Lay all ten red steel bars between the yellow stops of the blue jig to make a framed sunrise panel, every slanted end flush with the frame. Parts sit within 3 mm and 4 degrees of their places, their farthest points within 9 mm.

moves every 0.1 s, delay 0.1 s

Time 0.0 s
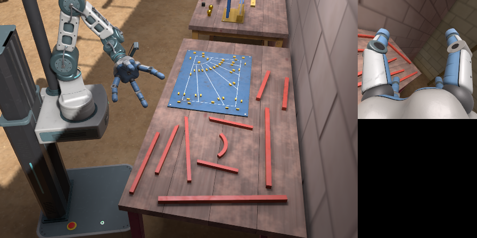C541 R462678502545507411412522457160t500407658i593500658m500593658r407500658e396627573

hold
R500497500
R500490500e499491500
R500482500e500482500
R500476499e499477500
R500475499e496477499
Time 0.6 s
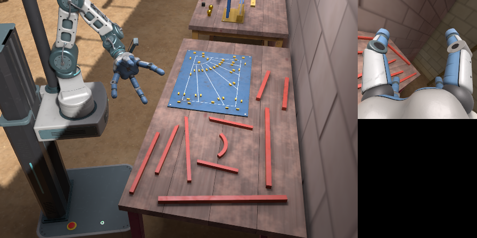C541 R462673502545507411412522457160t500407658i593500658m500593658r407500658e395624573

R500477500e498478499
R500483500e505479501
R500491500e506487501
hold
hold
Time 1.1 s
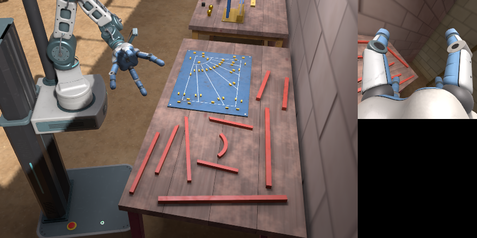C541 R462664502545507411412522457160t500407658i593500658m500593658r407500658e396613573

R500500500
hold
hold
hold
Re503498502
hold
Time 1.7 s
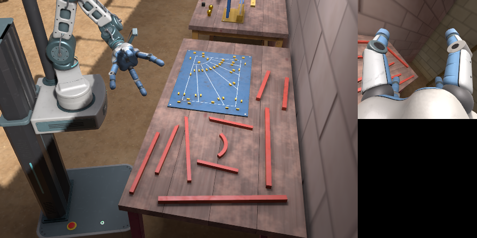C541 R462664502545507411412522457160t500407658i593500658m500593658r407500658e397613573

hold
Re502498501
hold
hold
hold
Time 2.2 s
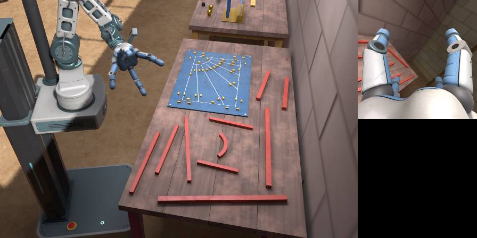C541 R462664502545507411412522457160t500407658i593500658m500593658r407500658e397612574

hold
B506500500
B520500500
B535500500
B546500500
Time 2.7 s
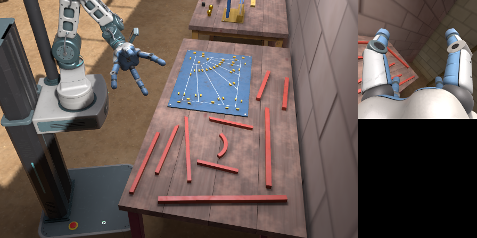C541 R467664503545507411413522457160t500407658i593500658m500593658r407500658e405612575

B549500500
B545500500
B534500500
B517500500
hold
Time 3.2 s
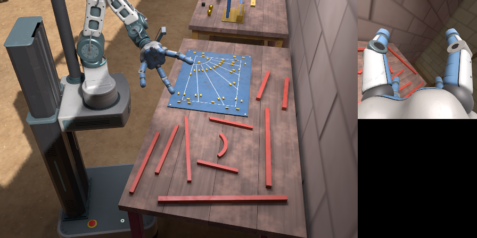C541 R490664506545507411412522457160t500407658i593500658m500593658r407500658e426612577

hold
hold
hold
hold
R498503498500501502500t500502500i498500500m500498500r502500500
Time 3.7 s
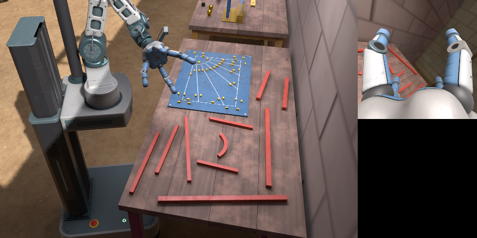C541 R490664506545507411412522457160t500407658i593500658m500593658r407500658e425612577

R498507496501502504500t500512500i488500500m500488500r512500500
R496512493502503507500
R495515490502505509500t500511500i489500500m500489500r511500500
R494518488502505511500t500511499i490500499m500490499r510500499
R494520487503505511500t500511500i489500500m500489500r511500500
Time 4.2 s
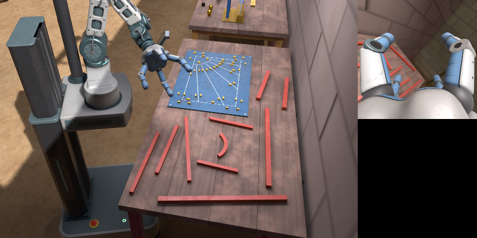C541 R488670502539513409408513463142t500420658i581500658m500581658r419500658e429613577

R492520487504506512500t500511500i489500500m500489500r511500500
R492521487504506512500t500512500i489500500m500489500r511500500
R493521487504505512500t500512500i489500500m500489500r511500500
R493521486505504512500t500511500i489500500m500489500r511500500
R493521486506504512500t500512500i489500500m500489500r511500500
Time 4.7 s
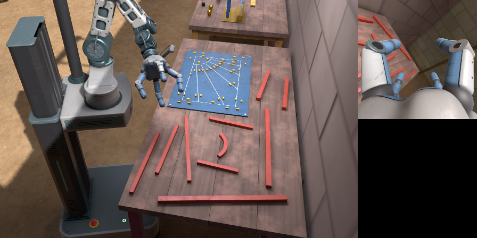C541 R484681495526526407404495472107t500438658i565500658m500565658r435500658e435613575

R492522486506504511500t500512500i489500500m500489500r511500500e509504492
R492523486506504511500t500512500i488500500m500488500r512500500
R492522486506504511500t500512500i488500500m500488500r512500500
R492522486507504511500t500512500i488500500m500488500r512500500
R492523485508503511500t500513500i487500500m500487500r513500500
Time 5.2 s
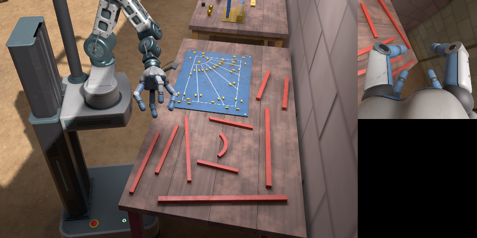C541 R479692489514539409405479477077t500454658i550500658m500550658r450500658e440614571

R491523485508503511500t500506500i487500500m500487500r513500500
R492524485508503511500t500506500i488500500m500488500r512500500
R492524485509502510500t500505498i493500498m500493498r507500498
R491524484509502510500t500515495i482500493m500482493r518500493
R491524483509502509500t500501500i498500500m500498500r502500500
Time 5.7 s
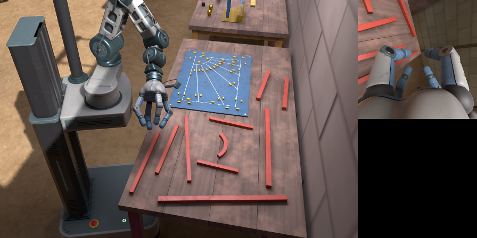C541 R474706480498554416410463478045t500469657i533500657m500533657r467500657e450616563

R492525483510502509500
R491526483511501509500
R491526484511500508500
R492524485510500506500
R493523487508500505500i501500500m500501500r499500500
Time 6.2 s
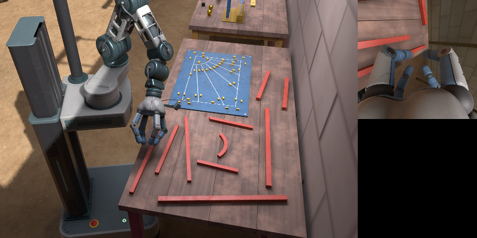C541 R470718472487566426416453473043t500469657i531500657m500531657r469500657e457619554

R494519490506500504500
R496515493504500503500
R498508497503500501500
hold
hold
